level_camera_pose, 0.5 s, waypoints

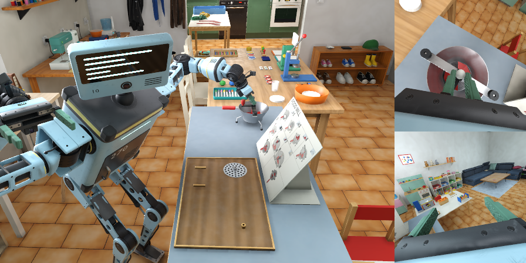R -351 330 563, 75 17 -64, -63 -9 -77, 110. L 289 686 1463, 52 84 13, 25 0 -97, 21. Base. Camera 823, -1 51 86, 100 3 0
R412583391575517436437491423110 L572672616552584513525500403021 B500500500

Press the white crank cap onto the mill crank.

L572672616552584514525501403036
